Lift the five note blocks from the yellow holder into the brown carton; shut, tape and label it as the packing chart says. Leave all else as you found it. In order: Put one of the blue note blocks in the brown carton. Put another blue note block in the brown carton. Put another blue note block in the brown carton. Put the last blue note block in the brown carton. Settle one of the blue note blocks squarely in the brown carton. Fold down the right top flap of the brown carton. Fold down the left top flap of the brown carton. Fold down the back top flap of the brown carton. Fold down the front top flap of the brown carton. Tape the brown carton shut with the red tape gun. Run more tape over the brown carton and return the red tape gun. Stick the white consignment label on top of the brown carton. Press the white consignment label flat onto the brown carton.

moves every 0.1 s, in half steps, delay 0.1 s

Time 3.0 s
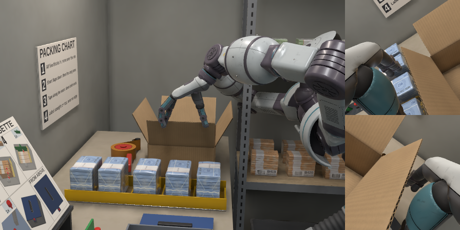C513 R519616742499600500400499508119t521486652i530630654m506630655e604620821 L510593619499600500600501492119t521513652i530370654m506370654e596532517

hold
R483502508498502504500t500503501i500497501m500496500 L500494497t500497501i500503501m500504500
R456506518495508514500t500507501i500493501m500493500 L500484493t500493501i500507501m500507500
R436510529493512520500t500510501i500490501m500490500 L499474488t500490501i500510501m500510500
R430512531491512522500t500510500i500490500m500490500 L499472488t500490500i500510500m500510500
R429510532493512523500t500510500i500491500m500490500 L499474488t500499500i500503500m500501500
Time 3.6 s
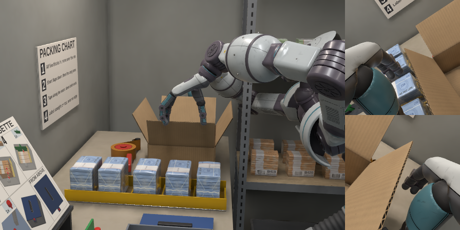C513 R509617745490599496401491514104t522496653i530620655m506621654e606622821 L510589617499600500600501492104t522504653i530380655m506379654e598532516

R430512531493512523500t500510500i500491500m500490500 L499474488t500492501i500503500m500503500
R430512531493512523500t500510500i500490500m500489500 L497474487t500497500i500501500
R430512531493512523500t500511500i500490500m500489500 L497474487t500497500i500503500m500505500
R438512535493512523500t500511500i500490500m500489500 L499474488t500499500i500501500m500501500
R448514540491512524500t500510500i500490500m500489500 L497474490t500488501i500508501m500505500
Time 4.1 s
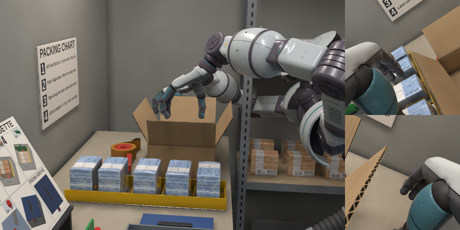C513 R490620753471595491407474525071t521512653i530604655m506604655e608626821 L509582614499600500600501492093t522498654i530385655m506385654e600532515

R462514552493514523500t500510500i500489500m500489500 L499474488t500500499i500500499m500502500
R475514562494516525500t500509500i500489500m500494500 L499474488t500499500i500500499
R488512570495516524500t500508500i500494500m500495500 L500480490t500505499
R498514572494516522500t500502500i500497500m500496500
R501514577494516522500t500502500 L500498500
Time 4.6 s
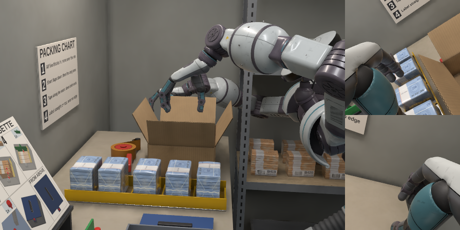C513 R482622766454588490416460537045t521525653i530589655m506592655e618628824 L509577611499600501600501492088t522495654i530387654m506387654e602532514

R502516579494516522500t500503499i500496499 Lt500501500
R502512559496512518500t500501500i500499500
R501506527
R501502504
Ri500501500
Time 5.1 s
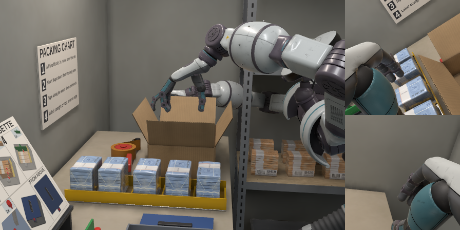C513 R482625781440580492427450547040t521527653i530588655m506589654e633623828 L509576612499600500600501492090t521497653i530387654m506387654e602532514

Rt500501500
B499502497
B498506488
B496512476
B494518464
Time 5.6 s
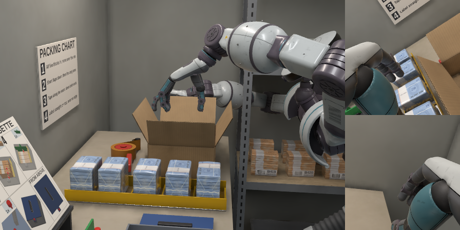C513 R485625784440580493428450549040t521528653i530588655m506589654e635623827 L508576614499600500599501490090t521497653i530387654m506387654e601532514

B492524454
B491529444
B490533436
B490535431
B489537427
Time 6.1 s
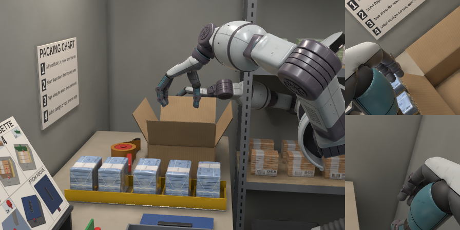C513 R515625802440580505439450561040t521528653i530588655m506589654e667623817 L506576630499600500596501471090t521497653i530387654m506387654e580531515

B489539425
B489539425
B489537428
B490535432
B491531438
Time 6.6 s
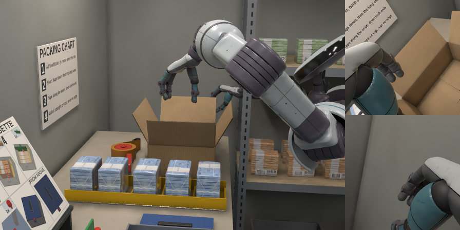C513 R556625816443580519455450574040t521528653i530588655m506589654e712623792 L507576651500600500586501449090t521497653i530387654m506387654e549531523

B492527446
B493522456
B494517467
B496511479
hold
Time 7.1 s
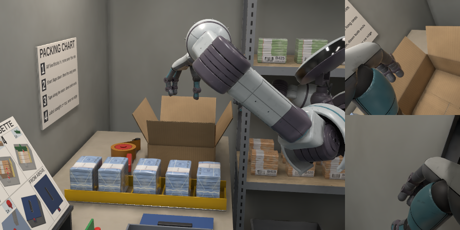C513 R590625820447580529470450581040t521528653i530588655m506589654e738623769 L511576667500600501575501434090t521497653i530387654m506387654e529531533

B499504497
B497508497
B495515493
B492522490
B490528487
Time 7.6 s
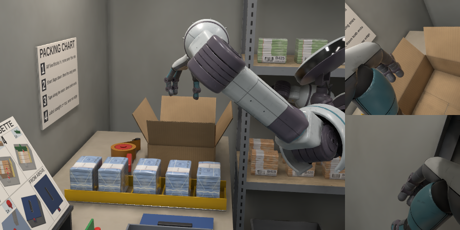C513 R593625818448580530471450582040t521528653i530588655m506589654e740623763 L511577667500600500574501432090t521497653i530387654m506387654e526531533

B489533485
B489535484
B488537483
B488537483
B488536484
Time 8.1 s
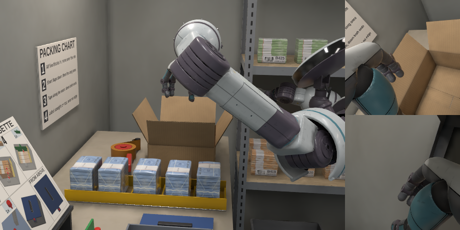C513 R597625804450580533476450583040t521528653i530588655m506589654e741623743 L506577658500600501570501428090t521497653i530387654m506387654e515531524

B488534485
B489531486
B491526487
B493520490
B495514493
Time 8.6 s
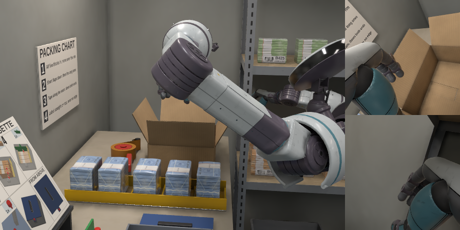C513 R600625791452580536480450584040t521528653i530588655m506589654e741623722 L502576650500600501566501425090t521497653i530387654m506387654e504531516

B498508497
B497504499
B491505500
B480510499
B469516499
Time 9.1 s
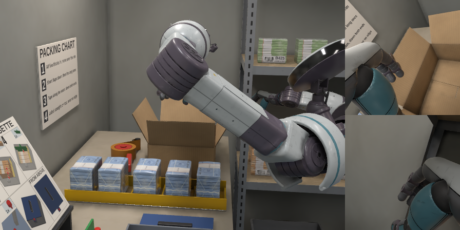C513 R601626788452580536481451585040t521528653i530588655m506589654e742623716 L502577648500600500565500424090t521497653i530387654m506387654e501532513

B458522498
B450526498
L501498494 B445529498
B441531498
B439532497
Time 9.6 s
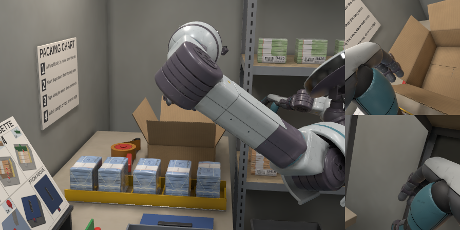C513 R608625765452580536482450585040t521528653i530588655m506589654e748623692 L508576625500600501565501424090t521497653i530387654m506387654e506531491

B439532497
B441531498
B445528498
B451525498
B460521498
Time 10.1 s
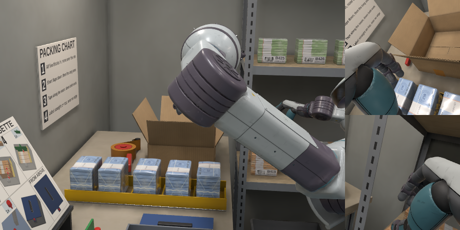C513 R619624729452580537482450585040t521528653i530588655m506589654e757623658 L517576589500600501564501423090t521497653i530387654m506387654e514532458

B469516499
B479511499
hold
hold
hold
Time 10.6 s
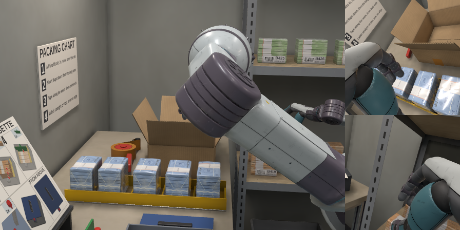C513 R623624715452580537483450585040t521528653i530588655m506589654e761623641 L521576576500600501564501423090t521497653i530387654m506387654e517532443

hold
hold
hold
hold
hold
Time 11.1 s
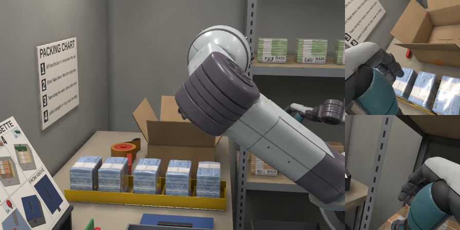C513 R622625716452580537483450585040t521528653i530588655m506589654e761623642 L520576578500600501564501423090t521497653i530387654m506387654e517531443

hold
hold
hold
R500498500
R500492500e500496500 L500492500e508486497
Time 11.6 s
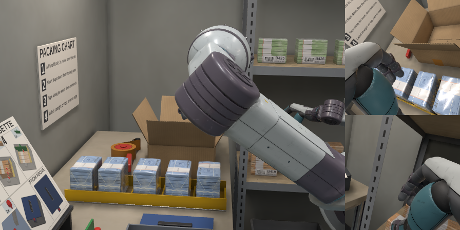C513 R622625716452580537483450585040t521528653i530588655m506589654e761623642 L520576578500600501564501423090t521497653i530387654m506387654e517532443

R500482500e499490498 L500482500e514470495
R502472499e499482498 L502470499e518456494
R502464499e498474497 L503464498e518450494
R500456500e498468497 L502458499e518446494
R500448500e496466498 L500450500501500502500e519442495
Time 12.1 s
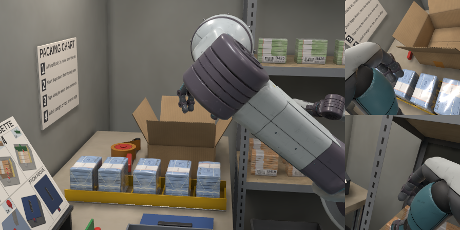C513 R622618716452580537483450585040t521528653i530588655m506589654e761620641 L521570577500600501564501423090t521497653i530387654m506387654e520524442

R500444500e494466499 L499446498e519442495
R500450500e497464500 L500450500e516444495
R500452500501500502500e497462500 L500452500e513448497
R500460500e499464498 L500460500e512452499
R500462500e499466498 L500460500e510454497
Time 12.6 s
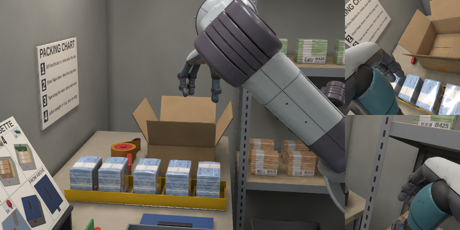C513 R622605716452579537483450585040t521528653i530588655m506589654e760611641 L521557577499600501564501423090t521497653i530387654m506387654e525509441

R500460500e497466500 L500460500e510454497
R500456500e497464500 L500458500e510454497
R500458500e497464500 L500458500e509454498
R500460500e499464498 L500460500e509454498
R500460500e499464498 L500458500e510452497
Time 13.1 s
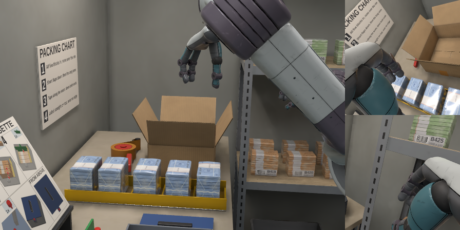C513 R622594716452579537483450585040t521528653i530588655m506589654e759602641 L521546577499600501564501423090t521497653i530387654m506387654e527497441

R500458500e499462498 L500458500e510452497
R500458500e499462498 L502458499e510452497
R500458500e499462498 L502460499e509452496
R500456500e499460498 L500456500e510450497
R500454500e499458498 L500454500e512450496
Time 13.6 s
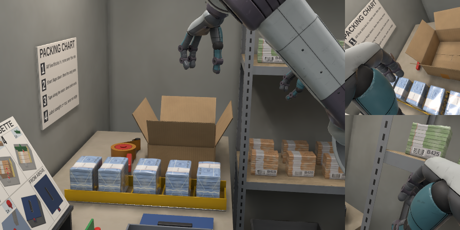C513 R622585716452579537483450585040t521528653i530588655m506589654e759592641 L521537577499600501564501423090t521497653i530387654m506387654e530485441

R500456500e499460496 L500456500501500502500e512452496
R502460499e499462496 L502460499e509452496
R502458499e501458494 L502458499e512448496
R500456500e501456494 L500456497e513446497
R500454500501500502500e499456496 L499456498e513444497
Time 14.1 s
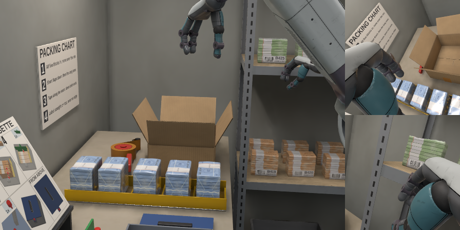C513 R622572716452579537483450585040t521528653i530588655m506589654e758582640 L521524577499600502564502423090t521497653i530387654m506387654e533472440

R500454500e500456493 L500456500e515444496
R502460499e500456493 L500460500e514444499
R500460500e498456494 L502458499e516444498
R500462500e497458492 L500460500e516444498
R500464500e496458491 L498464501e516444501
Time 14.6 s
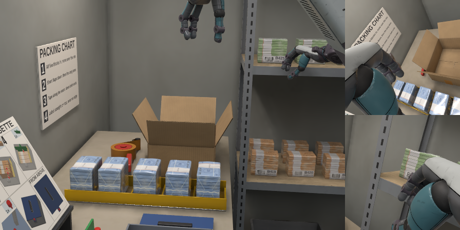C513 R622562716451579538483449584040t521528653i530588655m506589654e758570638 L521514577499600501564502423090t521497653i530387654m506387654e536458440

R500472500499500498500e499460488 L497472502e515444503
R500486500e499466488 L497482502499500498500e514450505
R498498501499500498500e497480492 L498494504e508470507
R498510501499500498500 L496506505e500490507
R500508503499500498500
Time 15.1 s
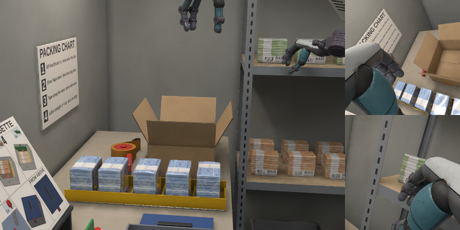C513 R622557716452579537483450585040t521528653i530588655m506589654e758561636 L521508577500600500564501423090t521497653i530387654m506387654e540445441

L498498501
hold
hold
B500500501
B504497511
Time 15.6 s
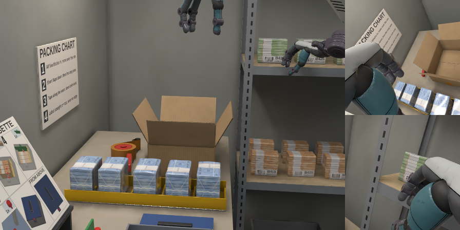C513 R622558716452580537482450585040t521528653i530588655m506589654e758562636 L520509578499600501564501423090t521497653i530387654m506387654e540445442

B510492528
B515488543
R495504506 L496502508499500498500 B516487547
L496502505 B513490537
B507494519
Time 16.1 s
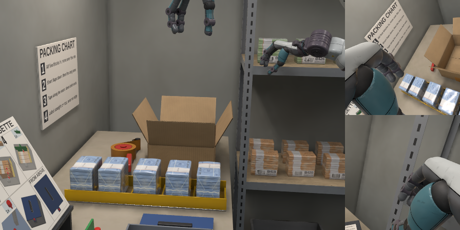C513 R596558718449580531473450582040t521528653i530588655m506589654e743562651 L511509568500600500572500431090t521497653i530387654m506387654e545445436

B506494513
B511488523
B520480540
B527474552
B529472555
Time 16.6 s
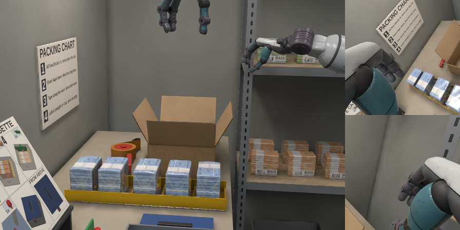C513 R576555717445579527465449579040t521528653i530588655m506589654e728561666 L507508559499600501579501438090t521497653i530387654m506387654e552445433

B527474551
B521479540
B512488523
B505494511
B505492513
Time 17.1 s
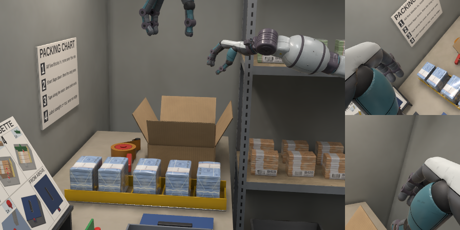C513 R544558720443580518454451574040t521528653i530588655m506589654e700562690 L497509555500600500587500450090t521497653i530387654m506387654e563445433

B510484525
B516477535
B519474539
B518475535
B513482525
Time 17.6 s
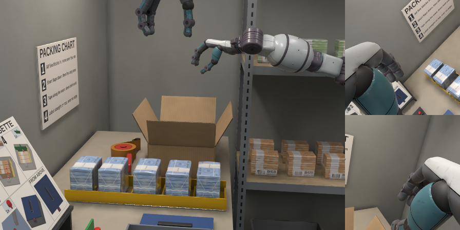C513 R525558718441580512447450569040t521528653i530588655m506589654e684562703 L494509549500600500591500459090t521497653i530387654m506387654e570445434

B506492512
hold
hold
hold
hold
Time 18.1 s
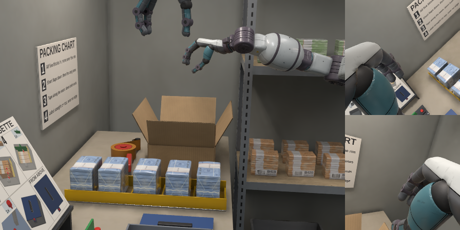C513 R518556716441580511445450567040t521528653i530588655m506589654e676561710 L494509546499600501593501462090t521497653i530387654m506387654e574445436

hold
hold
hold
hold
hold
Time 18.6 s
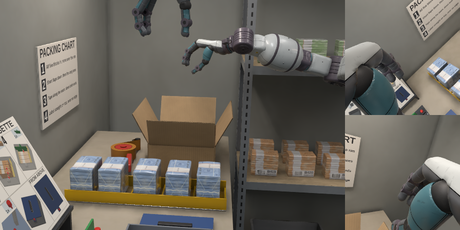C513 R518557718441580510445450567040t521528653i530588655m506589654e676562710 L493509547500600500593500462090t521497653i530387654m506387654e574445436

hold
B504501500
B516503500
B531507500
B540509500
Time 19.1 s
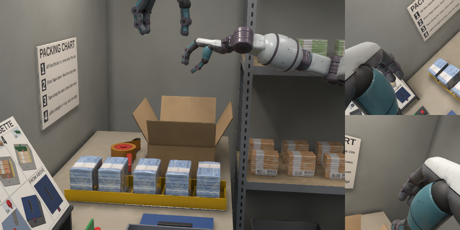C513 R517557718440580510445450567040t521528653i530588655m506589654e673562710 L493508547499600500593501462090t521497653i530387654m506387654e572445436

B537508500
B524505500
hold
R526482498
hold
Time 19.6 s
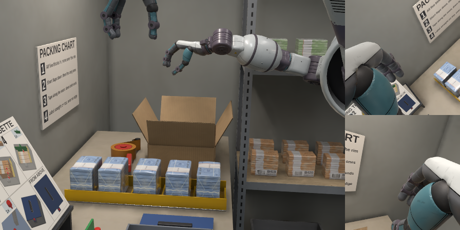C513 R498559721441580510444451567040t521528653i530588655m506589654e658562713 L473510551501600500593499462090t521497653i530387654m506387654e557446439

hold
hold
hold
hold
hold
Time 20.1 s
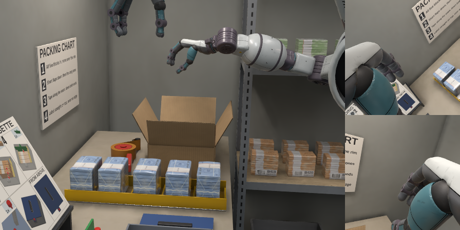C513 R501558720441580510444451567040t521528653i530588655m506589654e660562712 L476510550500600500593500462090t521497653i530387654m506387654e558445439

hold
hold
R500500500
L492504499
L492502496
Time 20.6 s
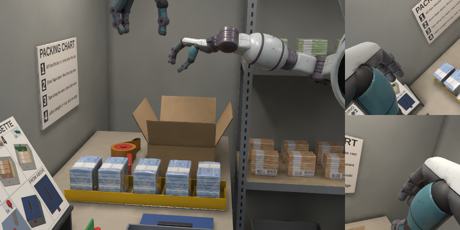C513 R503557720440580510445450567040t521528653i530588655m506589654e660561712 L478509550499600500593501462090t521497653i530387654m506387654e558445439

L497498490502498499500
L503496480503496500500
L502496473504494502500
L498498468504494502500
L493500465503494500500
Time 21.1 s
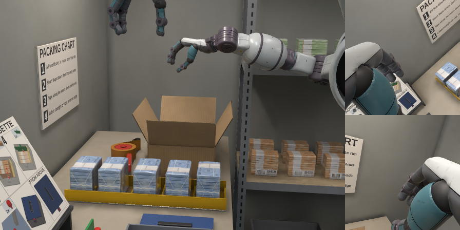C513 R502557720440580510445450567040t521528653i530588655m506589654e659561712 L477508546499600502594502465090t521497653i530387654m506387654e559447436

L491502459503492500500
L493502455506490501500
L498500451506490501500
R502498499 L501502446506490501500
L499504443507490500500
